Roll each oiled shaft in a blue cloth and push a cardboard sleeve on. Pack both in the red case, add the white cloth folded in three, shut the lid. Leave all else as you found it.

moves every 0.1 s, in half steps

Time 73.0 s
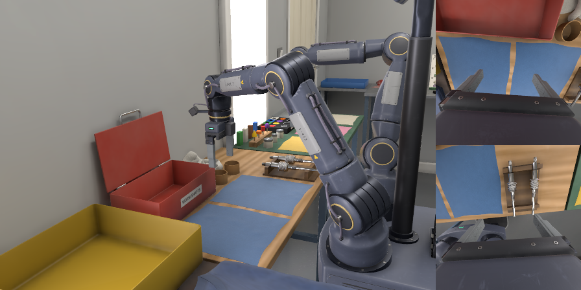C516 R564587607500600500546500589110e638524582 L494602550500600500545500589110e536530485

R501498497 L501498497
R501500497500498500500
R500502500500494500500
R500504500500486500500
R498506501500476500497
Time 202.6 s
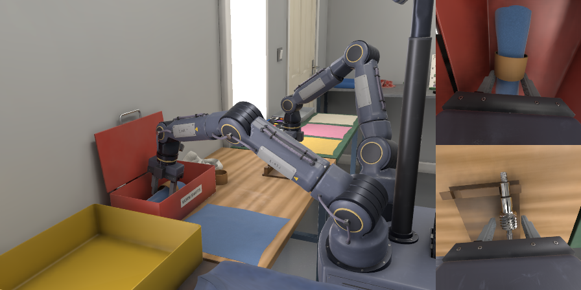C516 R564635637500600499544501590056e615530599 L444635561481598509587521456056e509561501

R502512499 L506470495
R502506499 L508464494
L508460494
L507462492
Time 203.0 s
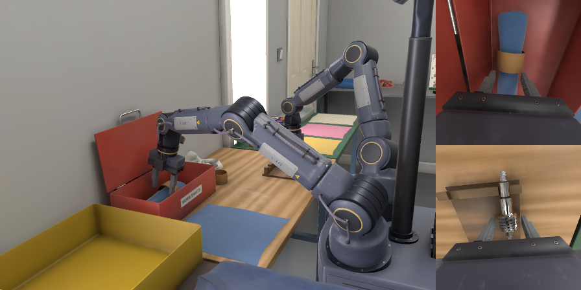C516 R564636637500600499545501590056e614530600 L446628560481598509587521456056e511558500

L511460490
L513460486499500498500
L515456481498500496500
L516456478497500495500
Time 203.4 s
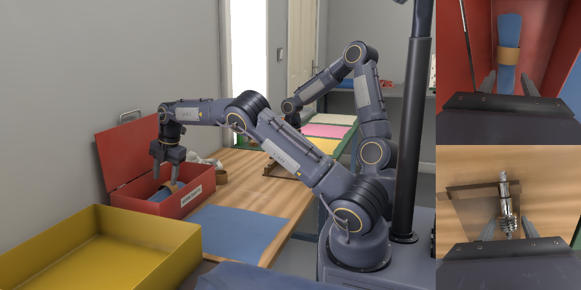C516 R564636637500600499544501590056e614530600 L448620557483598508588519456056e513553497

L519454476497500495500
L519456476497500495500
L517458476
L513464477498500496500
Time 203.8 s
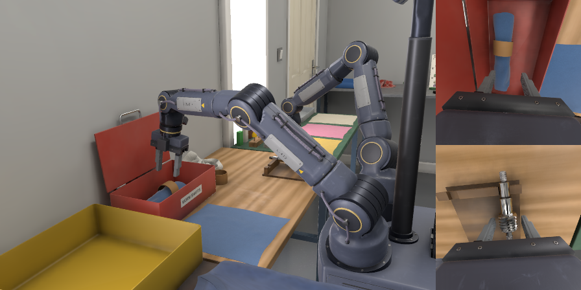C516 R564636637500600499544501590056e614530600 L451611553486599507588516456056e515549494

L511472483498500496500
L508480489
hold
hold
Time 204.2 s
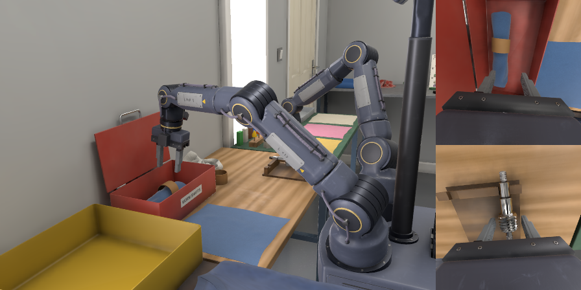C516 R564636637500600499544501590056e614530600 L453608551487599506588514456056e516547492

hold
hold
R501498497500500500460
R501498497500500500460
R501498497500500500460
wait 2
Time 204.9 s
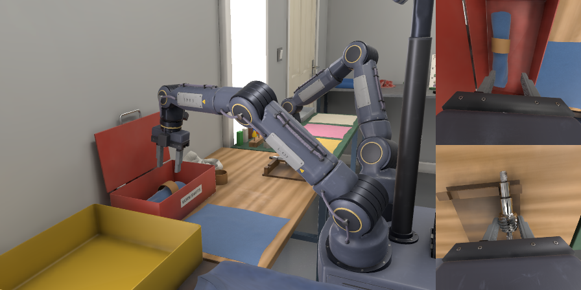C516 R564636637500600499544501590037e614530600 L453608551487599506588514456056e516547492

R502498499500500500460
hold
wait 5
R502496499 L505498488499500498500
R502490499 L508498476
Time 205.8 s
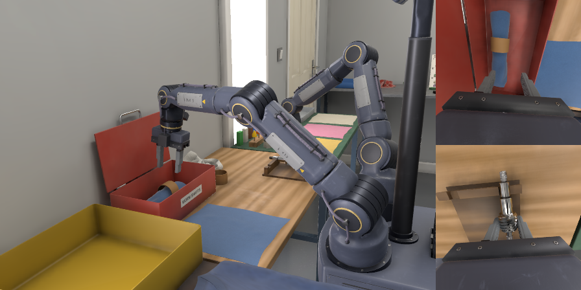C516 R564636637500600499544501590037e614530600 L453608551487599506588514455056e516547492

R502482499 L512496458499500498500
R499472498 L517496442498500496503
R498466496 L522496425499500494500
R499460494 L523498418499500494500
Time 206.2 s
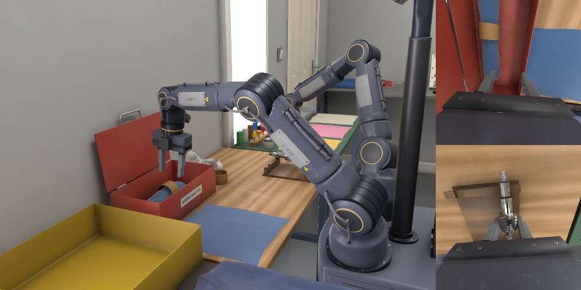C516 R564631637500600499545501590037e616529598 L457607538491599505589511455059e519541483

R494462485503504501500 L523496418497500495500
R486468473503510501500 L524496420497500495500
R475474452500518500500 L524496420496500493500
R468478435498522501500 L523498418496500493500
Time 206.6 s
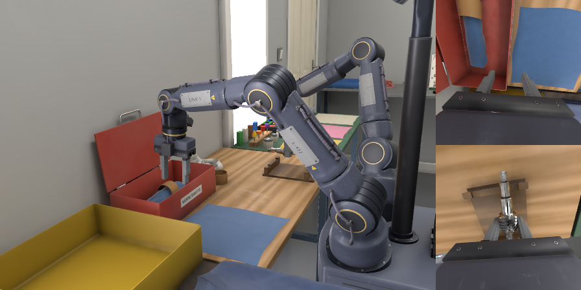C516 R560626630500600499553500585037e618528595 L461607521495600503589506455059e524536471

R461480426500526500500 L523498418496500493500
R458482420500528500500 L525496415497500495503
R460484419500528500500 L527498418497500495500
R461484421500528500500 L528498420
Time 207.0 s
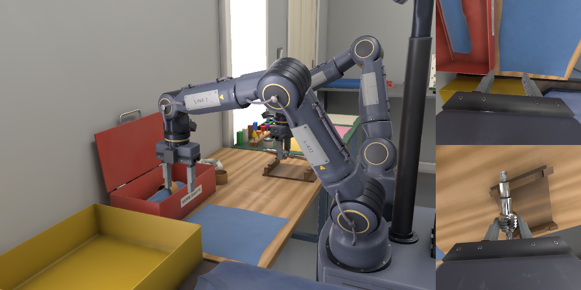C516 R552623613500600500568500573037e617526592 L467607504499600501589502455062e530532461

R460486419500528500500 L532500427496500497500
R459490418499530503500 L537502433
R458494416499532503500 L542504438499500498500
R459498418500532500500 L542504442
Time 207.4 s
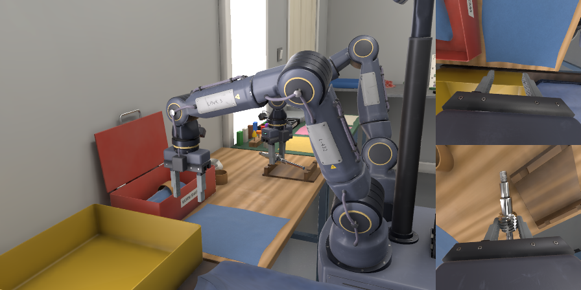C516 R543622596500600500583500556037e613526590 L475607491500600500589500455062e539528453

R458498416500532500500 L543504444
R458498416500532500500 L543504444
R459496413498534501500 L543504444
R460498415498534501500 L541504445
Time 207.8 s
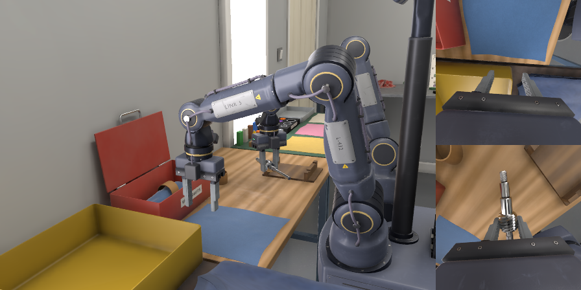C516 R534622578501600499594500535037e604526587 L483609479500600500589500455062e549526447

R459496418501532502500 L541504445
R459498418501532502500 L541504445
R460496415500534500500 L540504447
R462498418498534501500 L536502456
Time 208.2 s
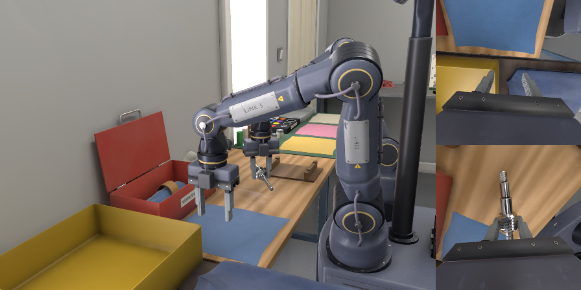C516 R527622563500600500599500514037e593527581 L490610469500600500589501455062e560524443

R460498419498532501500 L526502468
R460498419500532500500 L517502480
R462500418500530500500 L508500489
R465502424501528502500
